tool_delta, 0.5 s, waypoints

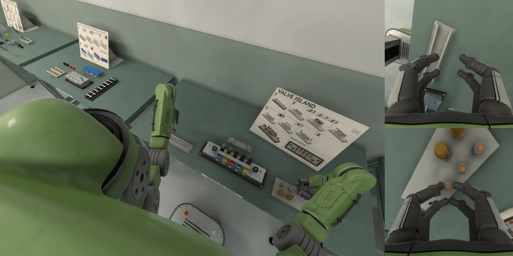R 541 738 136, 0 100 0, -15 0 99, 14, tips 18 -15 147, 18 15 147, -18 8 144, -18 -8 144. L -119 682 491, 0 100 0, 18 0 98, 38, tips 18 27 147, 18 -27 147, -18 -27 147, -18 27 147. Base. Camera 783, 0 82 57, 100 0 0

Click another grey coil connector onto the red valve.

R551546454500500500487t500505498i500493498m500500500r500500500 L500500500i500500500m500500500r500500500
